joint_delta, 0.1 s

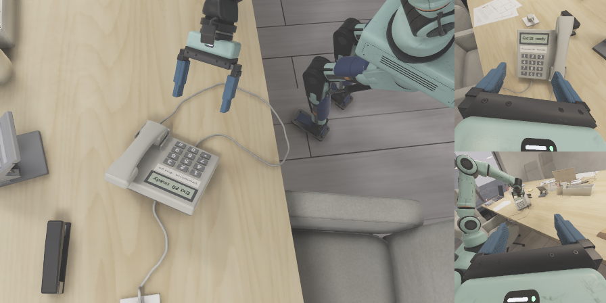R joints 9 18 -1 94 60 89 64, 367 -99 1075, -4 99 -14, 99 2 -12, 94. L joints 50 12 17 103 98 -66 111, 197 623 937, -32 74 -59, 95 25 -20, 94. Torso joints 275. Camera -10 909 1740, 12 -27 -95, -79 -61 8

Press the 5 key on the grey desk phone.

done
